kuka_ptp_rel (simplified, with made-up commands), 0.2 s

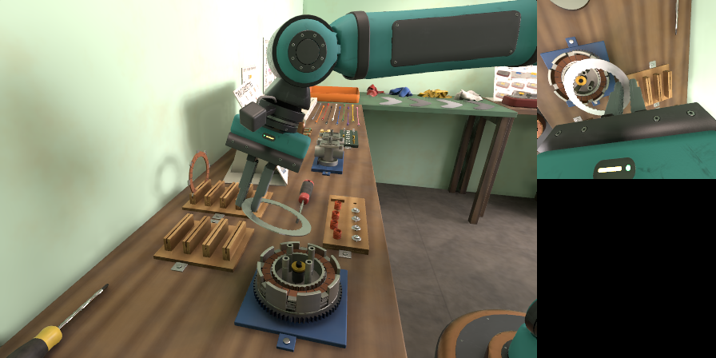R joints -27 7 88 3 66 107, 713 348 150, 26 20 -94, 95 14 29, 12. Camera 532 744 371, 32 -86 -39, -93 -36 1

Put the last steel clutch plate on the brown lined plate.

PTP_REL {A1 -1.87, A2 2.27, A3 -0.57, A4 -2.24, A5 8.32, A6 3.46}
GRIP(0.3)
